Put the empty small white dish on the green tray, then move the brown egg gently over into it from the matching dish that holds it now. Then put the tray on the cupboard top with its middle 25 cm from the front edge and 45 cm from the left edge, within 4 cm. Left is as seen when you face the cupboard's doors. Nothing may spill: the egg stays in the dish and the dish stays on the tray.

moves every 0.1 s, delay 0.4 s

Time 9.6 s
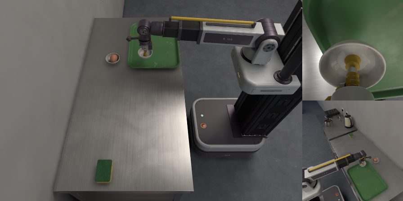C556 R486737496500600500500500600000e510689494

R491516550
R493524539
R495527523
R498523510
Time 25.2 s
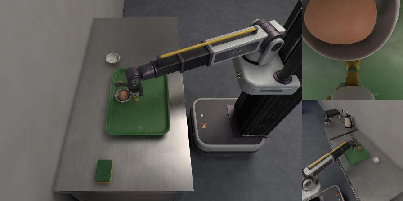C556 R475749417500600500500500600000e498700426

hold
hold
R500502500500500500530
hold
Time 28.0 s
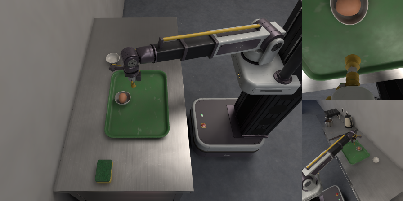C556 R474717417500600500500500600040e498672425

hold
hold
hold
hold
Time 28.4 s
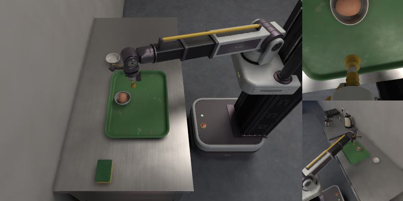C556 R474717417500600500500500600040e498672425

hold
hold
hold
hold
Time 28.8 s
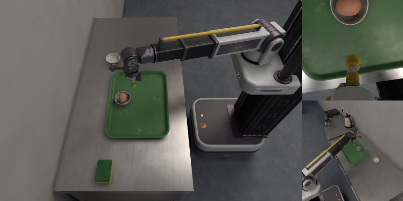C556 R474717417500600500500500600040e498672425

hold
hold
hold
hold
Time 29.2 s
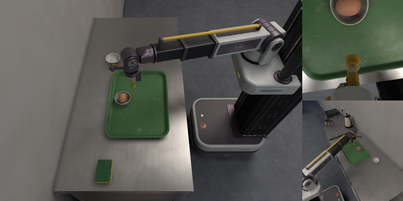C556 R474717417500600500500500600040e498672425

done
